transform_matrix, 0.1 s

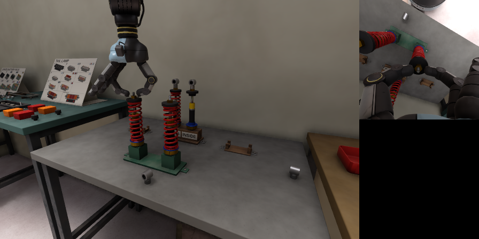R 653 128 236, 1 0 -100, -30 95 0, 23, tips 0 -24 158, 30 125 157, 0 22 160, -30 125 157. Camera 141 -244 343, 89 35 -30, 37 -93 0
matrix: -0.954 -0.300 0.010 0.653 -0.300 0.954 -0.001 0.128 -0.009 -0.004 -1.000 0.236; gripper: 0.023; thumb: 0.000 -0.024 0.158; index: 0.030 0.125 0.157; middle: 0.000 0.022 0.160; ring: -0.030 0.125 0.157

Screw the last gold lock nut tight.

matrix: -0.743 -0.670 0.008 0.654 -0.670 0.743 -0.001 0.128 -0.005 -0.007 -1.000 0.236; middle: 0.000 0.021 0.160
